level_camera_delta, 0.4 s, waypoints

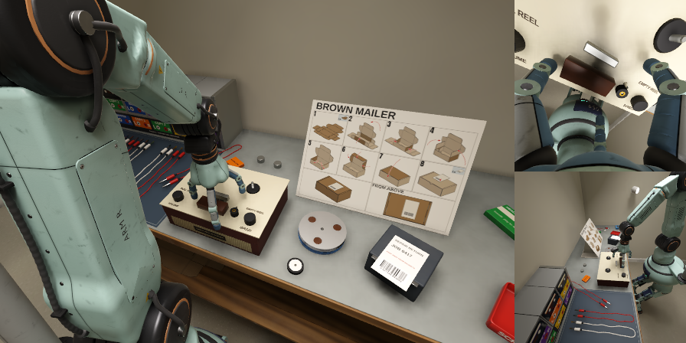R -147 510 478, 0 100 -1, 91 -1 -42, 134, tips 0 -75 147, 65 37 147, -65 37 147. Base. Camera 1454, -6 65 76, 100 8 0

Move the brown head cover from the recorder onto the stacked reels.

R500513500500500500501t500500500i500500500m500500500 B500500500
